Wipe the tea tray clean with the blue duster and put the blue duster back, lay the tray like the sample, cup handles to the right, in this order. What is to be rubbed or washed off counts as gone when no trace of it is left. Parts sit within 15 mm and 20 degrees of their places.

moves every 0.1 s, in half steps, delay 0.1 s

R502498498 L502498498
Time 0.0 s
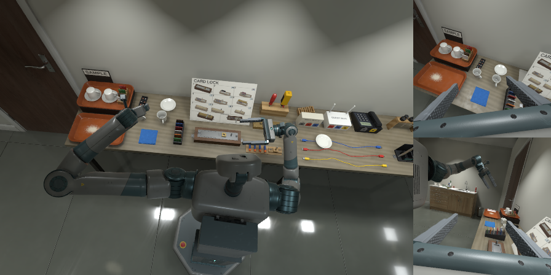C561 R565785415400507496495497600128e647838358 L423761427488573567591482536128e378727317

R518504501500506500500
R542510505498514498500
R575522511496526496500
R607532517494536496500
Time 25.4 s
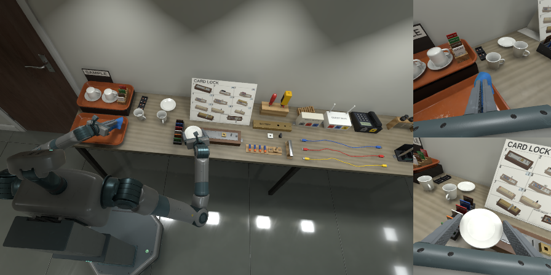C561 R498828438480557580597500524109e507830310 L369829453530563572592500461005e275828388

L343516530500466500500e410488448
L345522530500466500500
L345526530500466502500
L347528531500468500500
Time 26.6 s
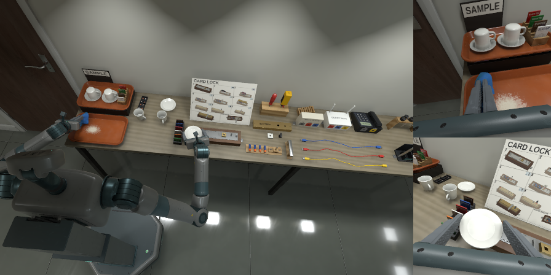C561 R498828438480557580597500524109e507830310 L315838464506563578600500493005e243820367

hold
hold
hold
L500524498
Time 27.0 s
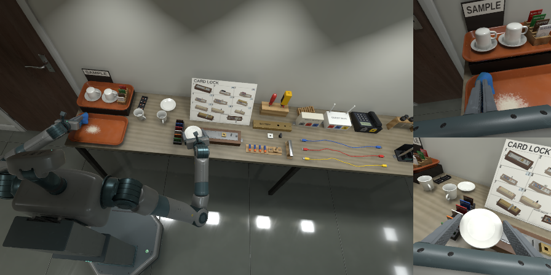C561 R498828438480557580597500524109e507830310 L315838464505563578600500494005e243820367

L500550498
L500570498
L500574498500500498500
L512562498e519532478
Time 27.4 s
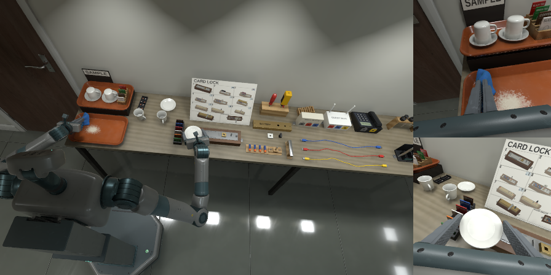C561 R498828438480557580597500524109e507830310 L315847464505563578600500494005e244822364

L531548496e534536490
L566528492e559546512
L596514490e583552529
L623508488e604558542
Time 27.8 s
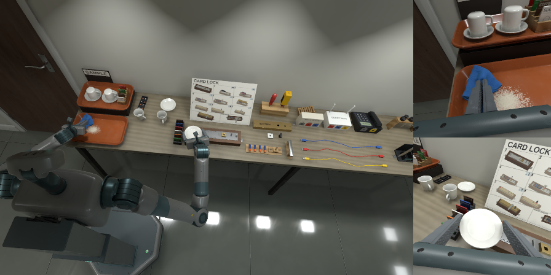C561 R498828438481557580597500524109e507830310 L322852464505562578600500494005e251828364

L633508489e615558545
L631508489e615552543
L619508485e608542536
L586508473e578532518
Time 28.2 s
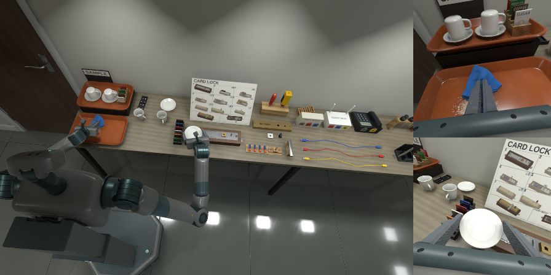C561 R498828438480557580597500524109e507830310 L342852462505562578600500494005e268837370

L549508462e542522499
L499508464e496508483
L455508472e455492472
L413508487e420474465
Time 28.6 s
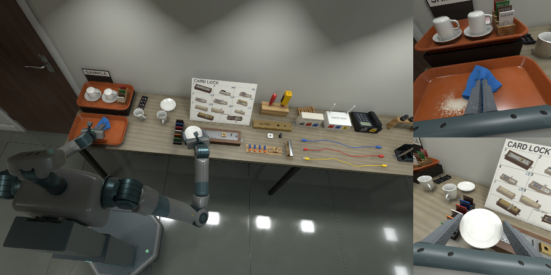C561 R498828438480557580597500524109e507830310 L346852458505562578600500494005e271839369

L383508497e396458460
L367508503e383446457
L360508504e381438452
L373508502e393440454
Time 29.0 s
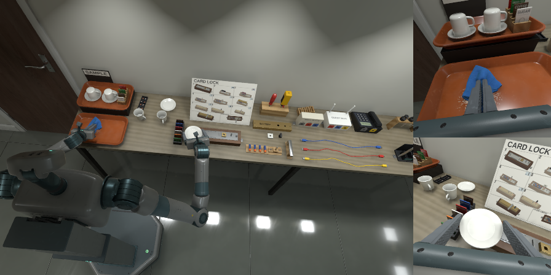C561 R498828438480557580597500524109e507830310 L329852458506562578600499493005e254832363

L392508494e413446457
L430508479
L470508466
L521508464
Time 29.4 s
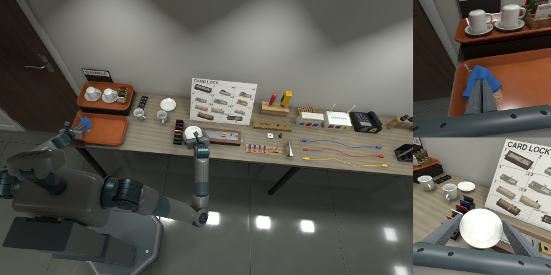C561 R498828438480557580597500524109e507830310 L316852456506562578600499493005e243825356

L564508472
L602508479
L623508484
L631508487e625568546
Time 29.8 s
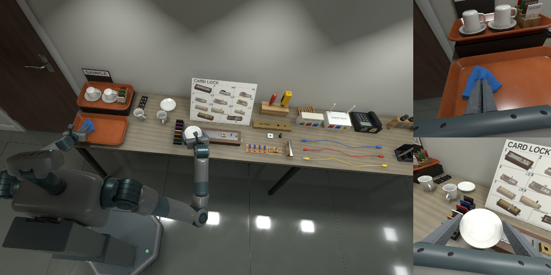C561 R498828438481557580597500524109e507830310 L328852453505562578600500494005e253832360

L629508486e626560540
L608508478e606548526
L577508470e573534511
L531508466e529518494
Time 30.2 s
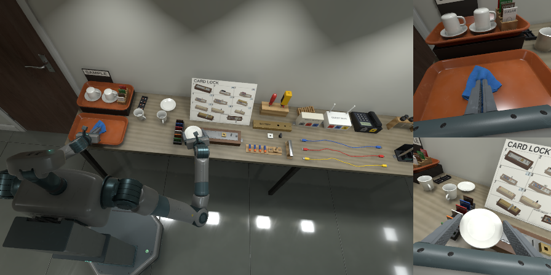C561 R498828438480557580597500524109e507830310 L345852450505562578600500494005e270840365

L488508466
L443508476
L405508488
L375508498
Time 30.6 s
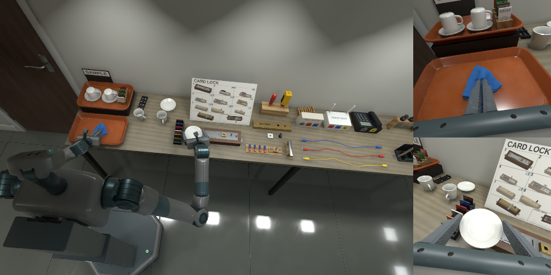C561 R499828438480557580597500524109e507830310 L341852447506562578600499493005e264839361

L364508505
L366508505
L377508502e393428452
L405508488e419444453
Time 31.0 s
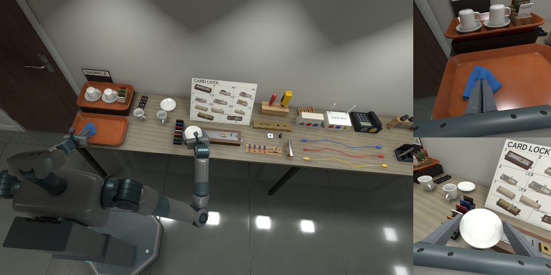C561 R498828438480557580597500524109e507830310 L322852448506562578600499493005e245828354

L439508472e447466459
L488508464e489498478
L532508468e528530500
L576508474e572558521
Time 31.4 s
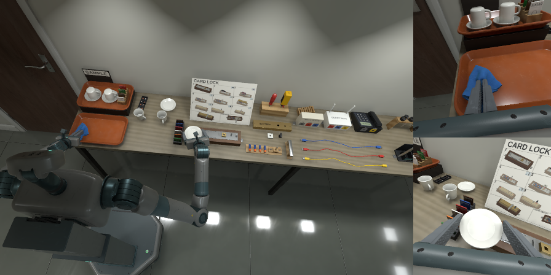C561 R498828438480557580597500524109e507830310 L317852444506562578600499493005e241825350

L607508480e604576538
L627508484e627582545
L635508487
L622504490
